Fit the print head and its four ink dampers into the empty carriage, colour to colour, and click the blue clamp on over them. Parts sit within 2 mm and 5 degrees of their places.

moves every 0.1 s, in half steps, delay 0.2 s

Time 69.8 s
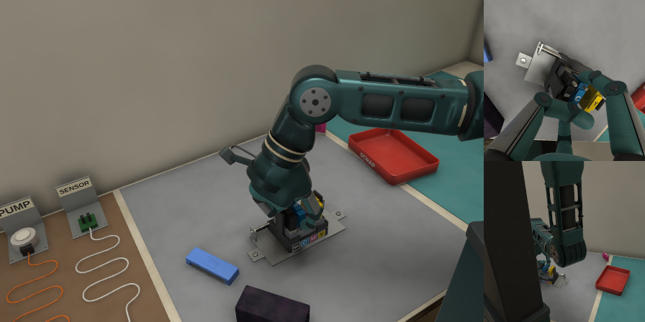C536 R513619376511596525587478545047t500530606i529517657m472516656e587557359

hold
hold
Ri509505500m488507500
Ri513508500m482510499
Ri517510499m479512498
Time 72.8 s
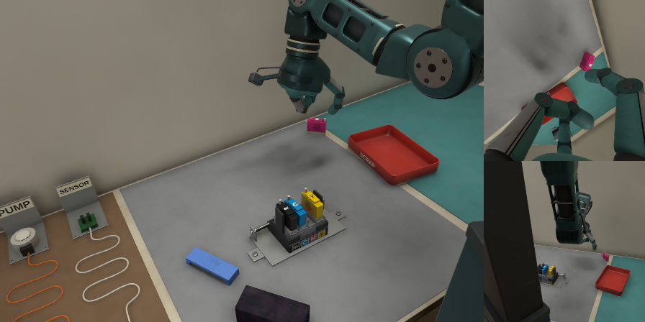C536 R533605441520591536552459575060t500530606i537521652m463521653e568554379

R521548566504476493500
R512556542504484495500
R504548520503492499500
R502534507502496501500
R500516500
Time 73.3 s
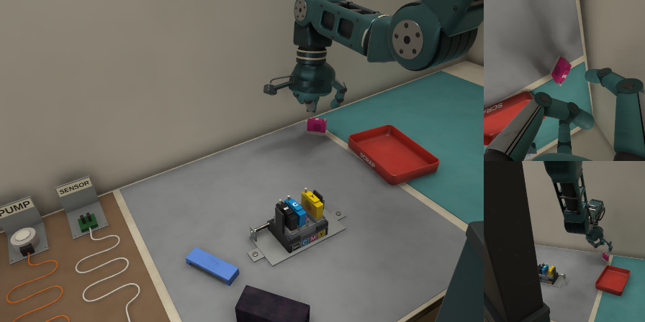C536 R538616460517589543532454582060t500530606i537521652m463521653e565549391

hold
R500500500
hold
R500502500
R500516500500498500500
R501530498501494498500
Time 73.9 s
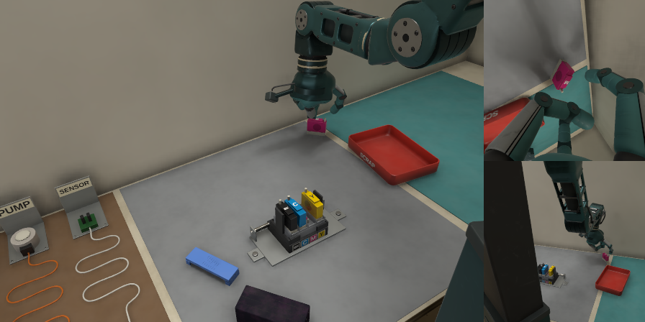C536 R538619460516588544532453583060t500530606i537521652m463521653e565549392

R503534499
R501534498
R500528500
R500520500
R500510500
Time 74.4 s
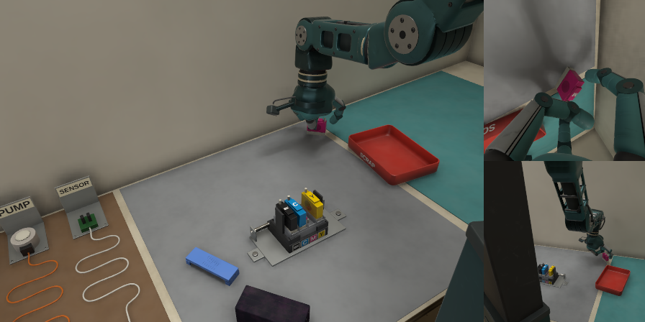C536 R538627460516588545529453583060t500530606i537521652m463521653e564548393

hold
hold
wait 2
Ri483490500m518489499
hold
Ri485491500
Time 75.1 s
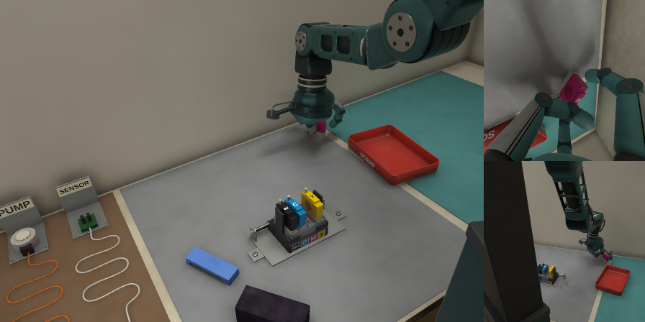C536 R538629460516588545529453583059t500530606i536521652m464521653e564548394

Ri481489497m518490497
Ri480488496m521488495
hold
hold
hold
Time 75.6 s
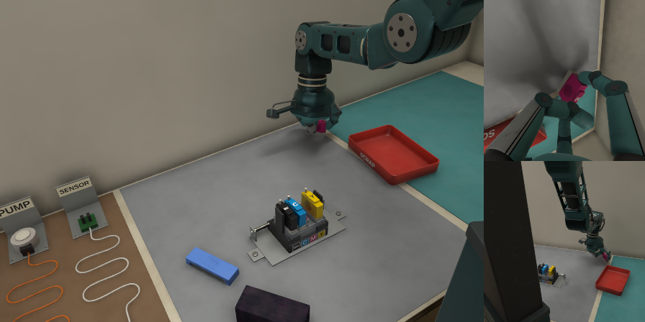C536 R538628460516588545529452583047t500530606i528516656m472516656e564548394

hold
R502498501
R502486501
R501470503
R499460502
R500462500
R501470498
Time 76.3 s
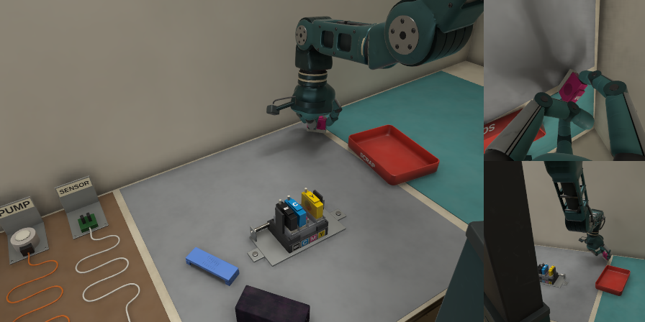C536 R538625460516588545529453583047t500530606i529517657m472516656e564549393

R500484500
R499494502
hold
hold
R499480497500498500500
